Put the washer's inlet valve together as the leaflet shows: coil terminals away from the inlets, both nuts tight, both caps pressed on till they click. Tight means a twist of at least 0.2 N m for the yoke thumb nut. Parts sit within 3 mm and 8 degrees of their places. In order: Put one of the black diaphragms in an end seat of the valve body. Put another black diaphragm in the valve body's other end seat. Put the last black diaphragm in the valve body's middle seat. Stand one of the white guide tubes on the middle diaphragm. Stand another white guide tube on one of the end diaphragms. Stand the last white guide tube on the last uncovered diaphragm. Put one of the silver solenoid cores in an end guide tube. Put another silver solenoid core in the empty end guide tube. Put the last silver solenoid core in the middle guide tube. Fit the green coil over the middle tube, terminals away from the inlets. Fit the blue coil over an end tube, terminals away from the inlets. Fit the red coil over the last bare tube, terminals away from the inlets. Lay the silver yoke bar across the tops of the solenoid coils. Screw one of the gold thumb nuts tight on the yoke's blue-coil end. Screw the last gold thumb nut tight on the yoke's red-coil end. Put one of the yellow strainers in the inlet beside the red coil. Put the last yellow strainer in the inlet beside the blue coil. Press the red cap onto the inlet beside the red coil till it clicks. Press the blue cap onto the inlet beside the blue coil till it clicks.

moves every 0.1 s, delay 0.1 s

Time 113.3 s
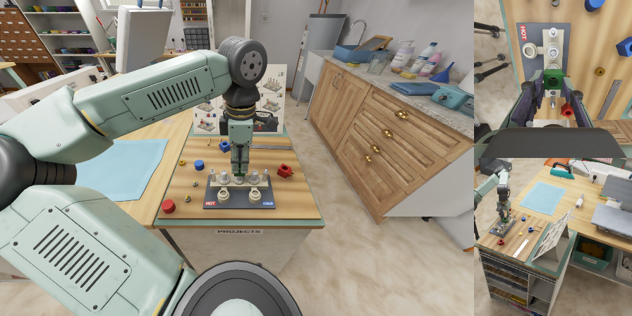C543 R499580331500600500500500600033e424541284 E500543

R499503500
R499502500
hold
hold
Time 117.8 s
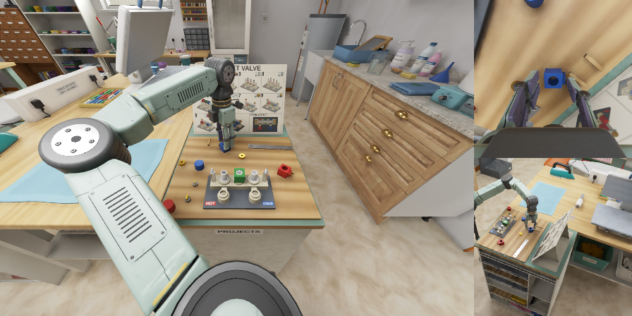C543 R484597377501600500440500580051e433549304 E500543

R500502500
hold
hold
R500500500500500500460
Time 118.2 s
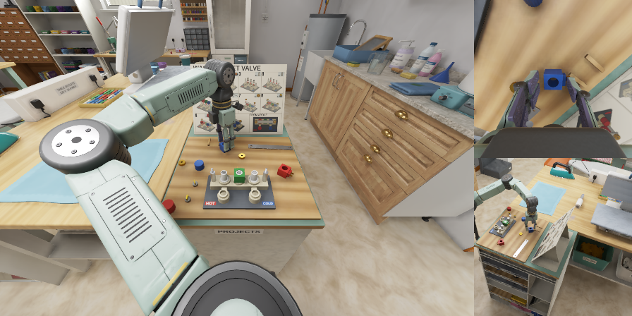C543 R484597378501600500440500580051e433549304 E500543

R500500500500500500460
R500500500500500500460
R500500500500500500460
R500500500500500500464
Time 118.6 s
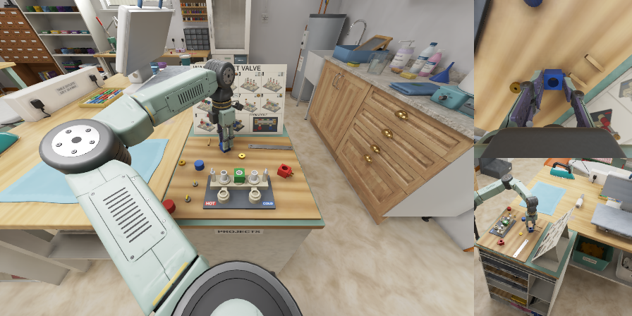C543 R484597378501600500440500580034e433549304 E500543

hold
hold
hold
R503488496500502500500
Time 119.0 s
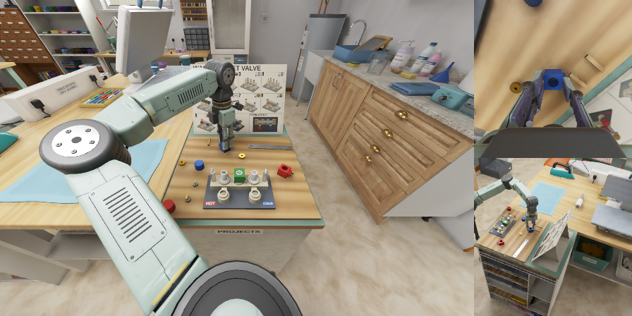C543 R484597378501600500440500580033e433549304 E500543

R506476490500504500500
R513469477500509501500
R519470465500514500500
R523473457500517500500
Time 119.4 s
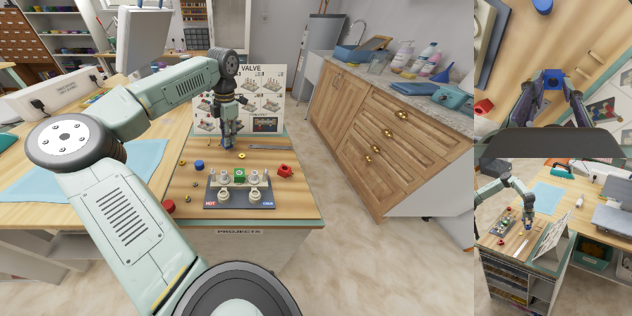C543 R491584366500600501454499589033e433543300 E500543

R524478454499518500500
R525484452499518500500
R526488452499519500500
R526491453499518500500
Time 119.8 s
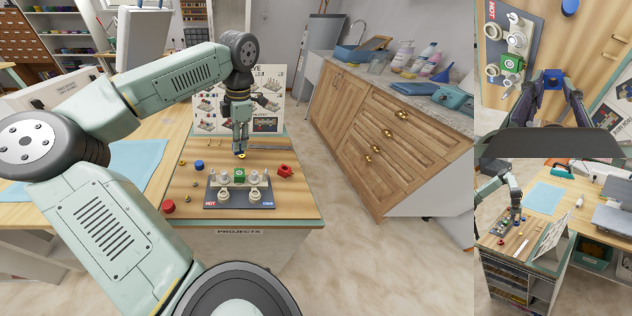C543 R500578349500600501475499597033e431540294 E500543

R524495456498517500500
R519499464498514500500
R515503472499511499500
R510505483499507499500
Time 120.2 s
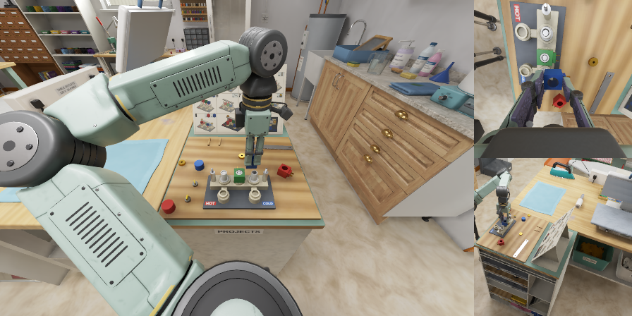C543 R509578333500600501496499600033e431540294 E500543

R505506491
R502504497499501500500
hold
hold
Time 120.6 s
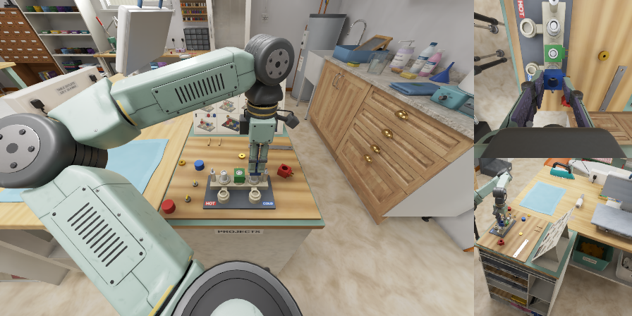C543 R510579331500600500499500600033e431541294 E500543

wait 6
R500501500
R500502500
R500503500
R500504500
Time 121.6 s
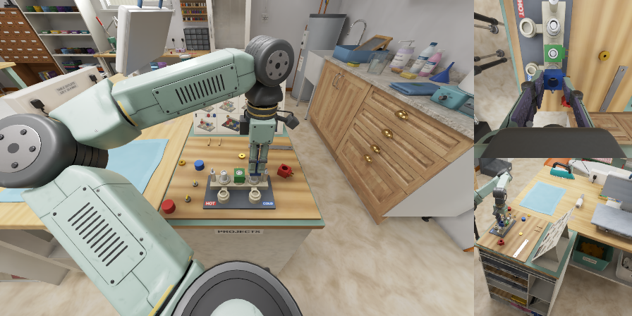C543 R510580331500600500499500600033e430541294 E500543

R500504500
R500504500
hold
hold
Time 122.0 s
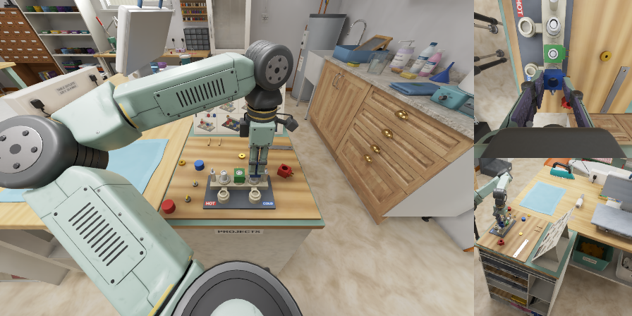C543 R510582331500600500499500600033e430542294 E500543

hold
R500504499
R500508499
R500510500
R500509500
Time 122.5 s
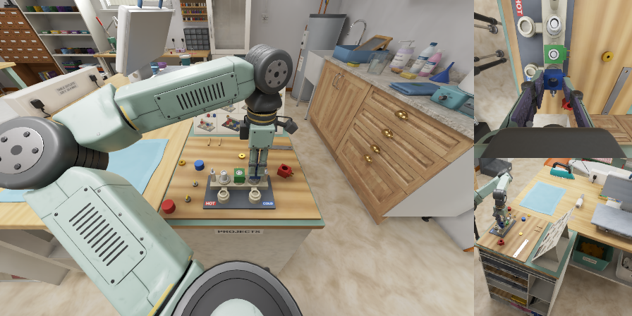C543 R510584331500600500499500600033e430543295 E500543

R500508500
R500507500
R500505500
R500502500500500500510
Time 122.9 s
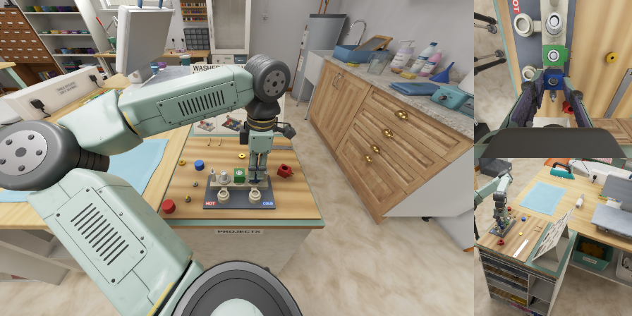C543 R510587331500600500499500600033e429544295 E500543

R500501500
hold
hold
hold
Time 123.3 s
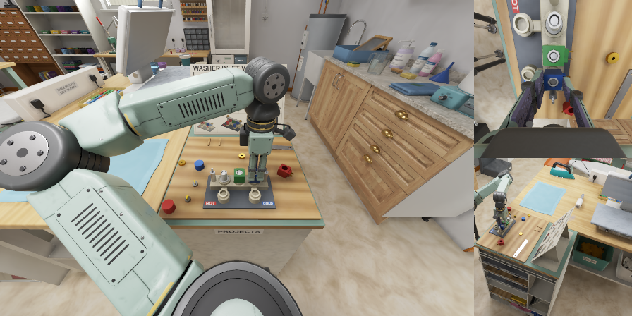C543 R510588331500600500499500600035e429544295 E500543

hold
hold
hold
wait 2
R501488501500503500500
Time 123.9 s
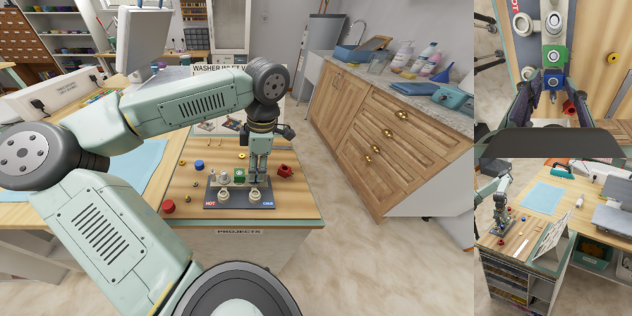C543 R510588331500600500499500600044e429544295 E500543

R504477502500509500500
R510472505500524500500
R517476508500538500507
R520484510500545500500
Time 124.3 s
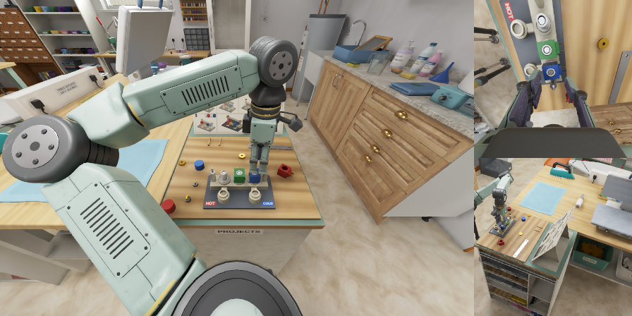C543 R514578333500600500530500595045e434544301 E500543

R521491510500548500500e521511529
R521498510500548500500e519502520
R520502510501547500500e518501517
R520506510501547500500e516500514
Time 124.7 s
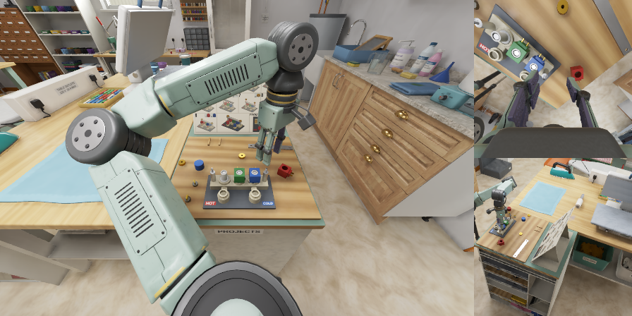C543 R523576337500600500585500553051e442547311 E500543

R520509510500546500500e516504515
R521512509500547500500e516503514
R521515509501547500500e515510516
R519518509501545499500e513507512
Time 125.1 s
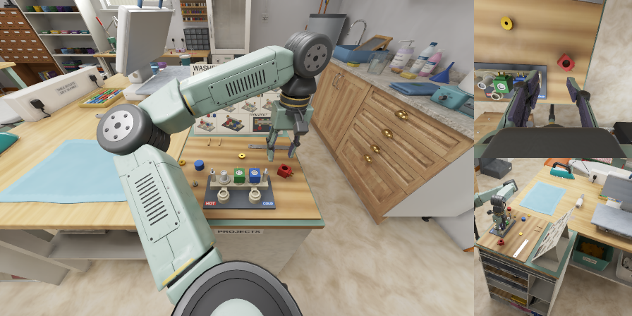C543 R531581341500600500599500487051e449549318 E500543

R517522509500541499500e512508511
R513523506500531500500e508512510
R510523504500522500500
R505517502501511500500
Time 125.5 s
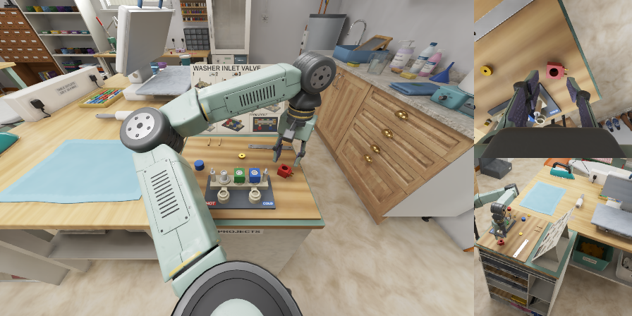C543 R537590344500600499582500443051e453553322 E500543

R501510501501505499500
R500504500
R500501500500500500500
hold
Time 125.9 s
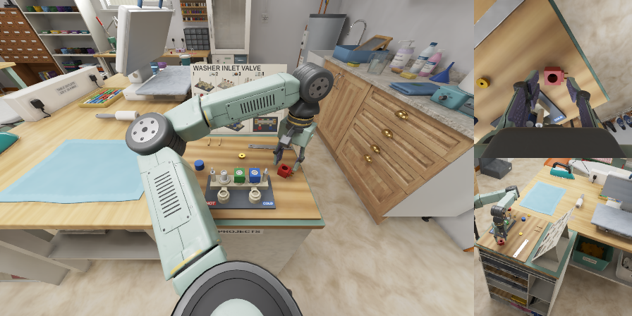C543 R538593344500600500579500439051e453555323 E500543

hold
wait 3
R499503500
R499505500
R500508500
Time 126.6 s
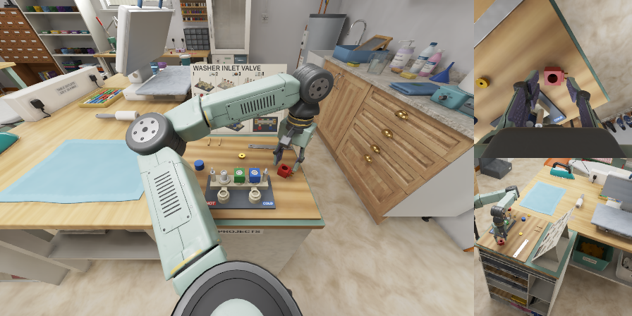C543 R538594344500600500580500439051e453556323 E500543

R500509500
R500507500
R500504501
R500502500
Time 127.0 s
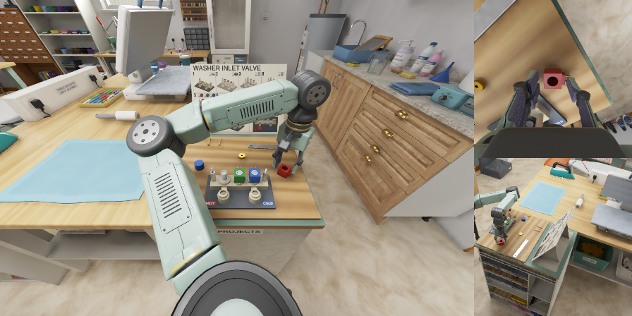C543 R538597344500600500580500439051e452557323 E500543

R500501500
R500500500500500500460
R500500500500500500460
R500500500500500500460
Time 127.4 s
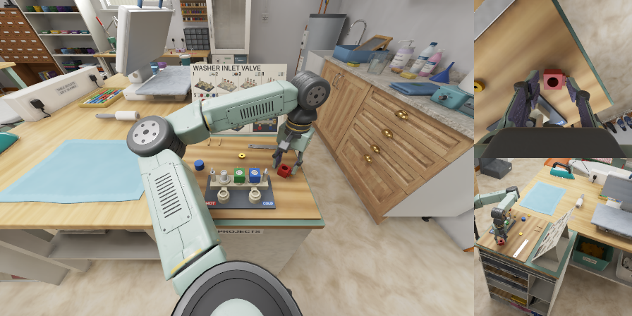C543 R538597344500600500580500439044e452558323 E500543

R500500500500500500460
R500500500500500500464
hold
hold
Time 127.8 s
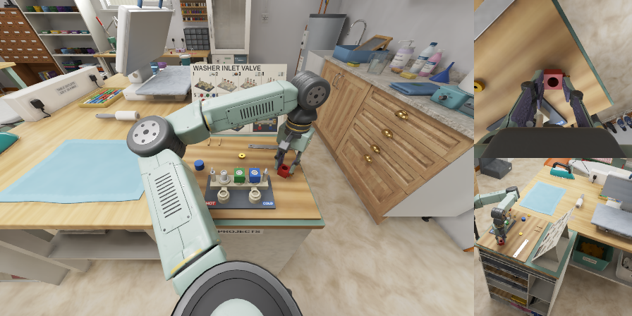C543 R538597344500600500580500439034e452558323 E500543

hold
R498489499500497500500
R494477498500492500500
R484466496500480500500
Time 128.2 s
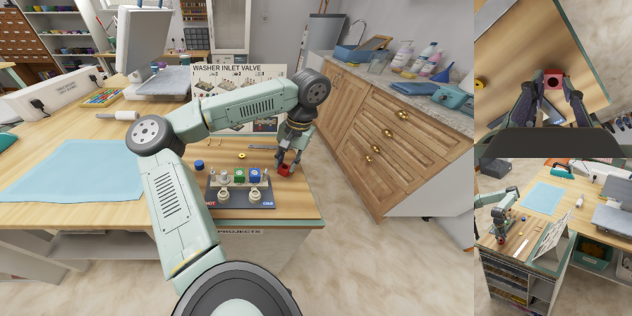C543 R536592344500600500583500444033e452555322 E500543

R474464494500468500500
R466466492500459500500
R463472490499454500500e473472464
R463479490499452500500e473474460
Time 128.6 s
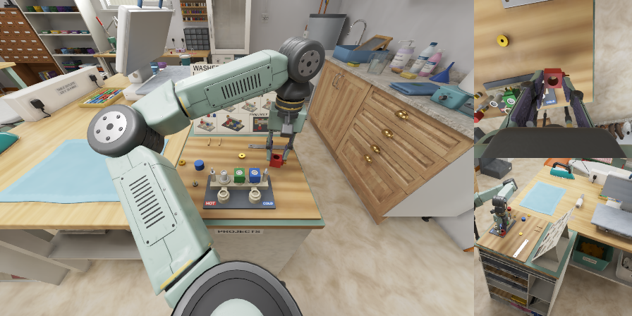C543 R524579341501600501600499496034e442544310 E500543

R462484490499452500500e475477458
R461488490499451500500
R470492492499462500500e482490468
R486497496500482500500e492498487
